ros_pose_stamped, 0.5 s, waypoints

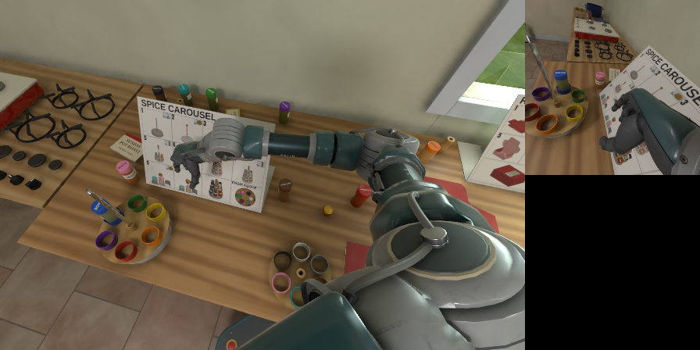R 526 -19 181, -8 39 -92, 97 24 1, 36, tips 15 11 124, 15 82 126, 6 43 74, -10 40 66, -22 39 59. Base. Head -29 57. Camera 115 -37 742, 47 -26 -84, -48 -88 0
pose: {position: {x: 0.5262, y: -0.0194, z: 0.1810}, orientation: {x: -0.602, y: -0.773, z: -0.129, w: 0.155}}
gripper: {position: 0.0365}
thumb: {thumb_x: 0.0148, thumb_y: 0.0114, thumb_z: 0.1242}
index: {index_x: 0.0151, index_y: 0.0823, index_z: 0.1256}
middle: {middle_x: 0.0064, middle_y: 0.0435, middle_z: 0.0739}
ring: {ring_x: -0.0098, ring_y: 0.0402, ring_z: 0.0657}
little: {little_x: -0.0216, little_y: 0.0388, little_z: 0.0595}
base: {forward: 0.0000, left: 0.0000, turn_left: 0.000}
head: {pan: -0.500, tilt: 1.001}

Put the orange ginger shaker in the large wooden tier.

pose: {position: {x: 0.4730, y: -0.0958, z: 0.1851}, orientation: {x: -0.657, y: -0.728, z: -0.133, w: 0.143}}
gripper: {position: 0.0368}
thumb: {thumb_x: 0.0147, thumb_y: 0.0112, thumb_z: 0.1242}
index: {index_x: 0.0150, index_y: 0.0825, index_z: 0.1256}
middle: {middle_x: 0.0064, middle_y: 0.0437, middle_z: 0.0736}
ring: {ring_x: -0.0098, ring_y: 0.0402, ring_z: 0.0651}
little: {little_x: -0.0214, little_y: 0.0388, little_z: 0.0595}
base: {forward: -0.0002, left: -0.0001, turn_left: 0.000}
